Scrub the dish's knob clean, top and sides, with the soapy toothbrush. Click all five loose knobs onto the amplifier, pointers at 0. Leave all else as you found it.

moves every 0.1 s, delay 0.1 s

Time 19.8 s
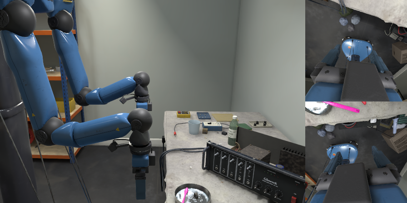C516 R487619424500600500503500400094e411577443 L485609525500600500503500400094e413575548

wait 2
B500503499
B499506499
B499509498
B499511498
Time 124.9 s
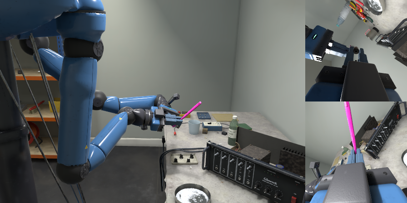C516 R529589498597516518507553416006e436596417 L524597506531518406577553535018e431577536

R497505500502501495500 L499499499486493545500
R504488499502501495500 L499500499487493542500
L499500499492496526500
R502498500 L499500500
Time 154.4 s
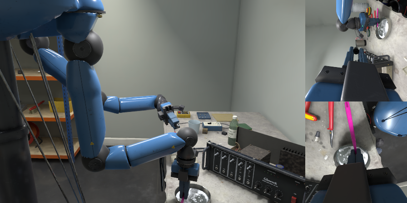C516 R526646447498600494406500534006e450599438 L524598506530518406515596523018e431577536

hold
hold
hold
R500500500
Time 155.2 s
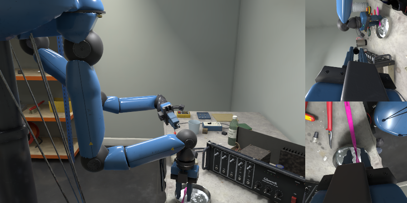C516 R526647447499600495406501534028e448599438 L524598505530518406522594525018e431577536

R503473505510500490500 L500500500506504477500
R503475508514501491500 L500500500507504477500
R503480511516501494514 L499499500507504477500
R504483513517499497500 L500500500507504478500
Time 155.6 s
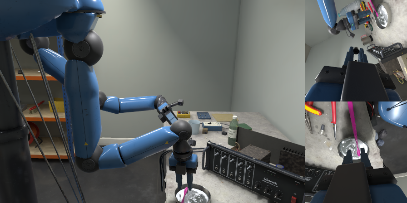C516 R528636449511599508407508535028e444599438 L524597506530517406554578532018e431577536

R504484513518498497500 L500500500507504478500
R504484514518498497500 L500500500507505477500
R503484515518498498500 L500500500507505477500
R503484516518497498500 L500499500507504477500
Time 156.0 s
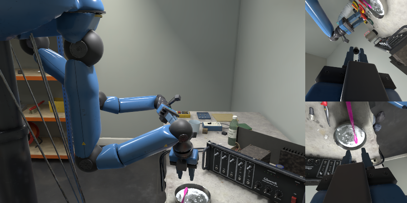C516 R529628455515593535406503535040e444599438 L524598506530517406579551535018e431577536

R503485516518496498500 L499499500507504477500
R503485517518495499500 L499500499507504477500
R503485517518494499500 L500500500507504477500
R502486517517494499500 L500500500507504478500
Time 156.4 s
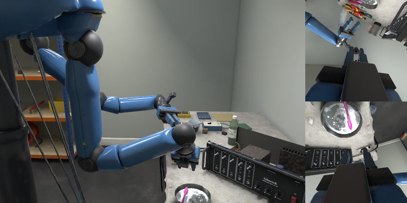C516 R530622461515581556405497530042e446599438 L524597506530517406592520533018e431577536

R501486517517495500500 L500500500507504478500
R501486517518494501500 L500500500507504477500
R501487516517494501500 L499499500506505477500
R500488516517494501500 L499499500506505477500
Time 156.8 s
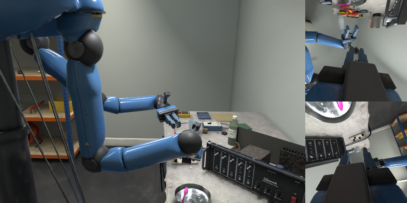C516 R531615470508560579402489518042e450599437 L524597505531518406594479527018e431577536

R500488516517493502500 L500500500507504477500
R500488516517493503500 L500500500507504477500
R499488515517494504500 L500500500507504478500
R499489514517494504500 L500500500507504478500
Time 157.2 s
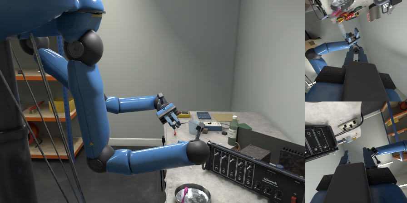C516 R531610476499541591402483506042e454599436 L524597505530517406584449518018e431577536

R499490514516494504500 L499500500507504477500
R498490514516494505500 L499499500507504477500
R498490514516494506500 L500499500507504477500
R497490514516494506500 L500500500507505477500
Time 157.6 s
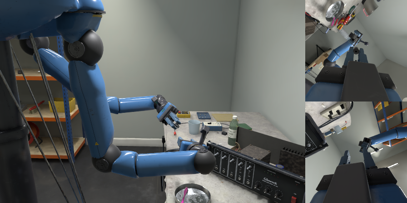C516 R531606483488516598403477492042e459598436 L524598505530517406562422506018e430577536

R497490515516494506500 L500500499506504479500
R495491517514493506500 L500500500504502487500
R494491520510493504500
R494493517506494502500
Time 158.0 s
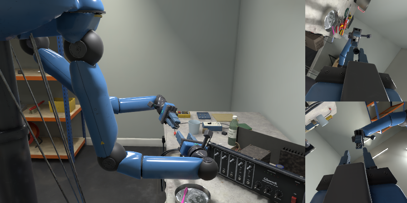C516 R529601490477488596408471474042e463597437 L524598505530517406534406494018e431577536

R495497512502495500500
R497499506
hold
hold
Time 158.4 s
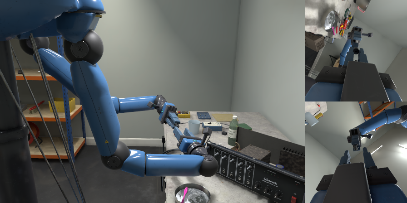C516 R527599496470483594411471466042e465597438 L524598506530517406533406493018e431577536

hold
hold
R497498510
R495496518
R495496518
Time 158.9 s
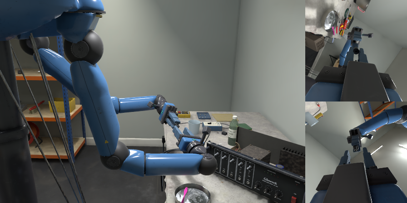C516 R526599499470483594411471466042e465597439 L524598505530517406533406493018e431577536

R495497514
R497499510
R498499505
R500499502
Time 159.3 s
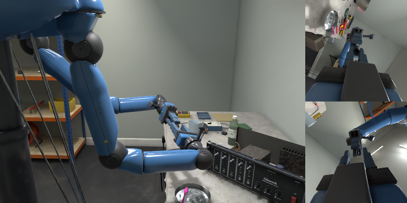C516 R524598505470483594411471466042e463597440 L524598506530517406533406494018e431577536

hold
hold
R499500500500500500460
R499500499500500500460
R500500499500500500460
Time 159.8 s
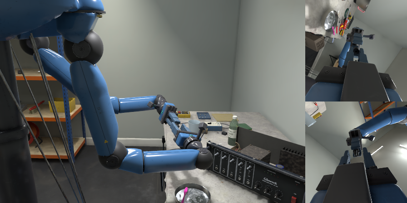C516 R524598505470483594410471466042e463597440 L524598505530517406533406493018e431577536

hold
R500499500500500500472
hold
L500500500500500500516
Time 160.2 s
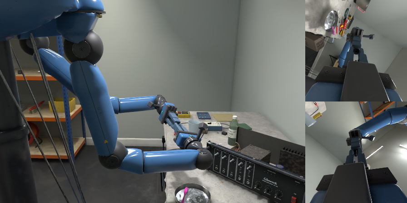C516 R524598505470483594410471466014e463597440 L524597505530517406533406494018e431577536

hold
hold
hold
hold
hold
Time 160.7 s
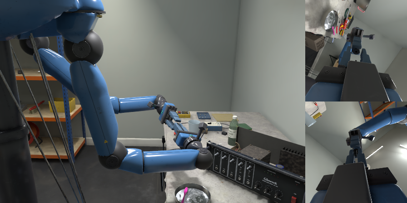C516 R524598505470483594410471466013e463597440 L524598505530517406533406494034e431577536

R500501498 L499499501
R504502489 L497498508
R509505477499502500500 L495496516
R515509469496507500500 L493495525500499500500
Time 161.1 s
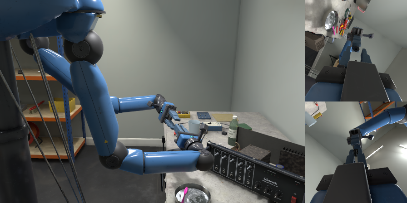C516 R526598501471483594410471467013e464597440 L523597508530517406533406494034e430577537

R521512465493512500500 L491494531500498500500
R523513466492515500500 L491492533500496500500
R523514470492516499500 L491491534500495500500
R525514471491517499500 L492491534500495500500
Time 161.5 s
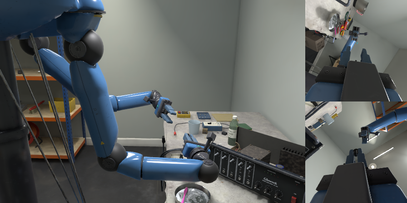C516 R535604487489493599406469487013e463597436 L519594522535517408534406495034e427578542

R528514470491517500500 L493491534500495500500
R529516470491516500500 L493492534500495500500
R530517471491516500500 L493491534500495500500
R531516472491517500500 L493491534500495500500
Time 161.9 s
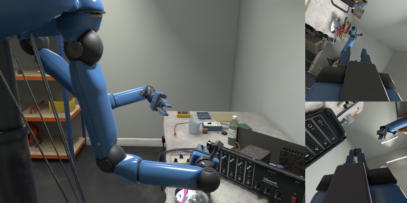C516 R548611474514507599406470515013e462598434 L516590537542517411534406498034e423579547

R531515472491517499500 L492490533500495500500
R531515474491517499500 L492490534500495500500
R531514477491516500500 L493491533500495500500
R531514480491516500500 L494492531500496500500
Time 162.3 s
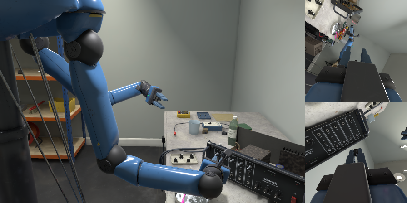C516 R562618462538519590413474542013e463597433 L512586552549518414534406500034e420578553

R530513483491517499500 L494492527500497500500
R529511487491517499500 L495494520
R529509490491516500500 L496496513
R527507496493513500500 L498498507
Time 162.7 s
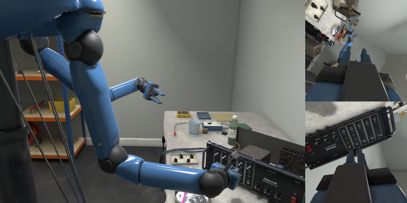C516 R575623455559530575426483565013e464597433 L510583563552518416534406501034e420576558

R525505503495509500500
R519503507498505500500
R512501508
R505500506
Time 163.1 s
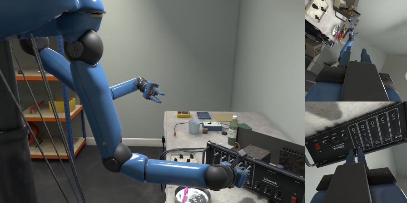C516 R585625456567534566434487574013e467596433 L509583564552518416534406501034e420575559

R501499502
hold
hold
R500499505
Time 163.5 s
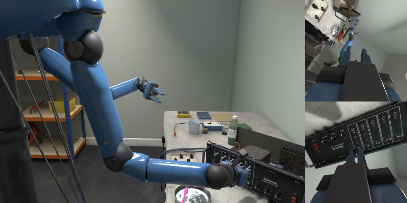C516 R586625457567534566434487574013e468596434 L509583564552518416534406501034e420575559

R501498510
R504498511499499500500
R507499508
R506500505
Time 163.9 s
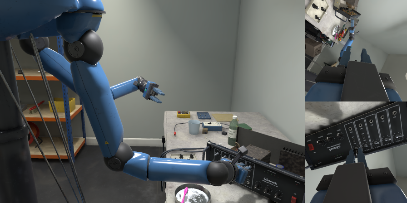C516 R587625461567534566434487574013e469596434 L509583564552518416534406501034e420575559

R503501503
R501501502
R500501501
R500503501
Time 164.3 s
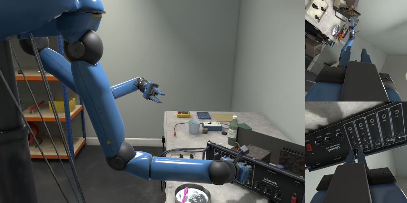C516 R588625462567534566434487574013e470596434 L509583564552518416534406501034e420575559

R500504501501500499500
R500503501505501494500
R500501501510502489500
R500501501512502487500
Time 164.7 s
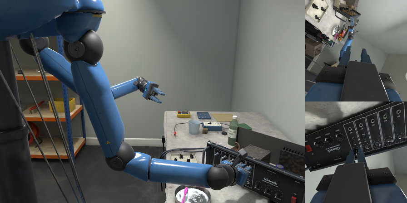C516 R589626462570526567434487574013e470596434 L509583564552518416534406501034e420575559

R500501501511502488500
R500500501508501490500
R501499501506501493500
R501498501504501496500
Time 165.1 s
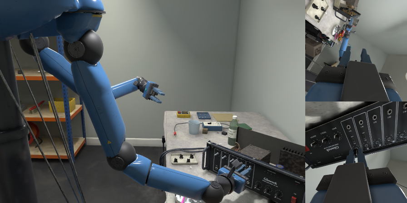C516 R589626463574503567434487574013e471595434 L509583564552518416534406501034e420575559

hold
hold
R499498500
hold
R501498501
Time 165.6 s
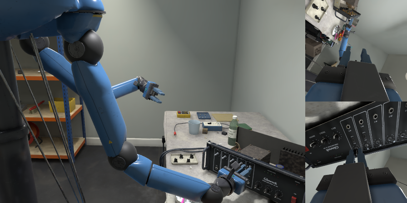C516 R589626463575500566434487574013e472595434 L509583564552518416534406501034e420575559

R504498504
R507498506
R508498507
R508498507
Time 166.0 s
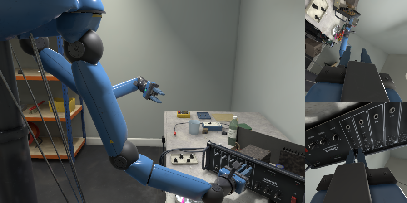C516 R590626464575500566434487574013e474595434 L509583564552518416534406501034e420575559

R508498508
R509498508
hold
R507498505 L502502502499499500500
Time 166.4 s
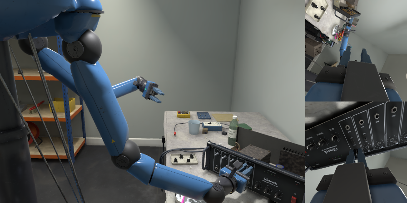C516 R591627465575500566434486574013e475594434 L509583563552518416534406501034e420575559

R503498502
R500498500
R497498498
R496498498
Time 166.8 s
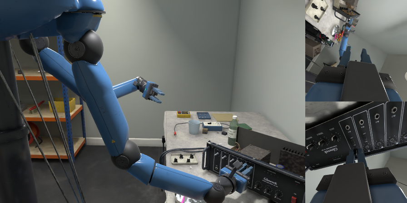C516 R591627465575500567434487574013e474594434 L509583564553517417534406502034e419576559

L499499500
hold
hold
R497498499500499500510
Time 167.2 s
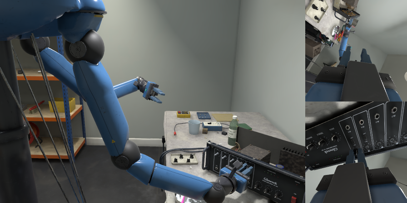C516 R591627465575500567434487574013e474595435 L510583564553517417534406502034e419576559

R496498498500499500508
R496498498
hold
R494500495
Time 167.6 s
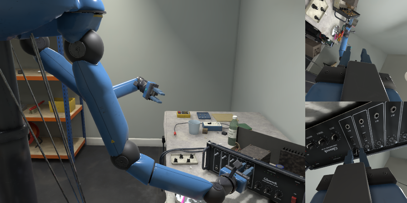C516 R591626464574500567434487574021e474595434 L509583564553517417534406502034e419576559

R486501488
R478497489496498499507
R472491498491493499500
R472487506487489499500
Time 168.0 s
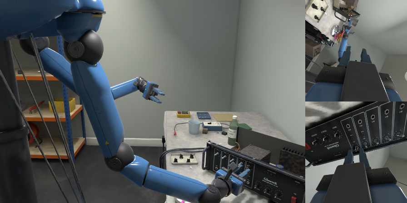C516 R585626460573502568433489573021e468596434 L509583564553517417534406502034e419576559

R476487511486488499500
R480488515486488499500
R481488517486488498500
R481487518486488498500
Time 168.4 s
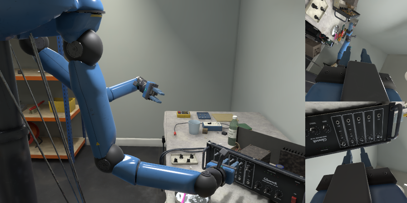C516 R574620465561516578421504561028e461598435 L509583564553517417534406502034e419576559

R480487519486488499500
R480487522485488499500
R480488523486488499500
R480489524486488499500
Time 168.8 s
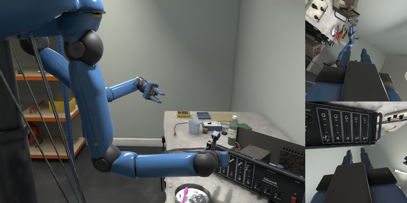C516 R566615472549530582413517546028e458598436 L509583564553517417534406502034e419576559

R481490525486488499500
R481491526486488499500
R481493527486488499500
R482495527486488499500
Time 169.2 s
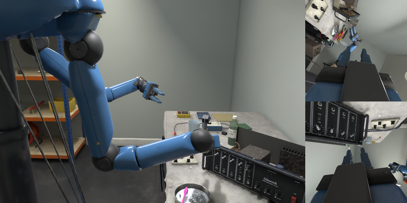C516 R557611483535548581407527525028e458598438 L509583564553517417534406502034e419576559

R483497527486488499500
R484499528486488498500
R485502528486488499500
R486504528486488499500
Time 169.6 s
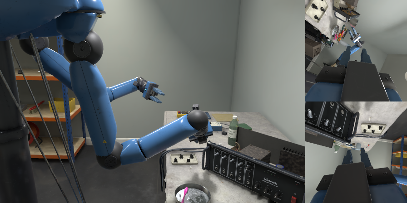C516 R548609496521566572405532498028e462598441 L509583564553517417534406502034e419576559

R487506527486488499500
R487508526486488499500
R488510526486488499500
R489512525485488499500
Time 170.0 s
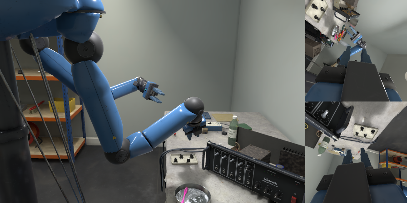C516 R542612508510580559409531474028e468596446 L509583564553517417534406502034e419576559

R490513524486488499500
R492514523486488499500
R493515522486489499500
R493516521486489499500
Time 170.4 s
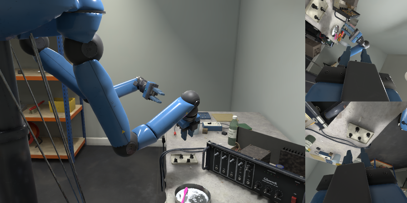C516 R538618519503591541416524451028e473593455 L509583564553517417534406502034e419576559

R494517519486488498500
R495518517486488498500
R495518516486489499500
R496520515486489499500
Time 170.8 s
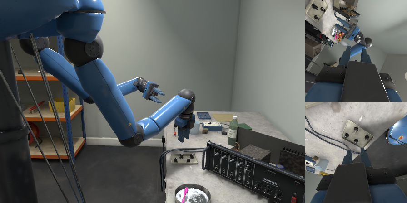C516 R535625527500597522426515435028e477589465 L509583564553517417534406502034e419576559

R497523514488490499500
R498523511491493499500
R499520506495496499500
R499514502
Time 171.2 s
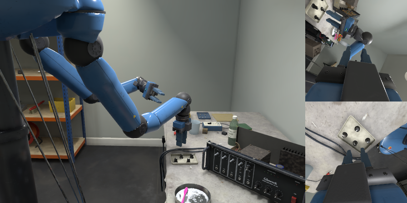C516 R533635534499600503437502422028e480584474 L509583564553517417534406502034e419576559

hold
R500501499
hold
hold
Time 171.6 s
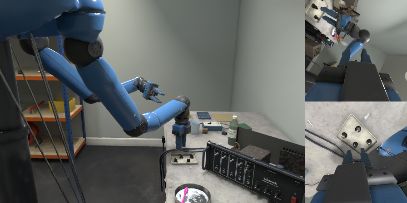C516 R533640534500600500439500421028e480584475 L509583564553517417534406502034e419576559

R501508501
R502518501
R502520500
R501518500
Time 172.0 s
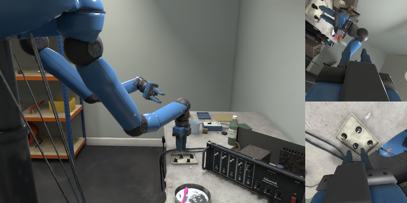C516 R534644535500600500439500421028e480584475 L509583564553517417534406502034e419576559

R500514500
R499509500
R500505500
hold
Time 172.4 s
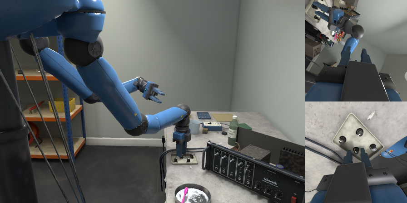C516 R534650535500600500439500421028e481583476 L509583564553517417534406502034e419576559

hold
R500499500500500500472
hold
hold
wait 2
